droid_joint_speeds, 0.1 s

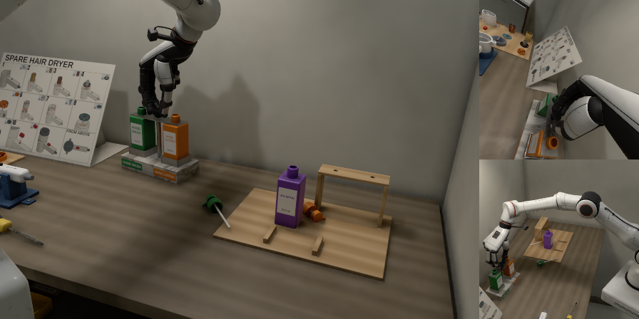R joints -20 51 59 19 73 -106, 698 371 1000, -1 0 -100, 2 100 0, 19, tips 20 45 177, 34 86 179, 9 86 178, -14 57 88, -30 56 79. Torso joints 583. Base. Camera 61 -552 1306, 67 65 -37, 71 -71 4

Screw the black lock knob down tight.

[-0.12, -0.52, 0.88, 0.36, -1.33, 1.44, 0.97, 0.000, 0.000, 0.000, 0.001, -0.014, -0.007, 0.000, 0.000, 0.000, 0.001, 0.001, -0.015, -0.010, 0.009, -0.015, 0.000, 0.000, 0.000, 0.00]
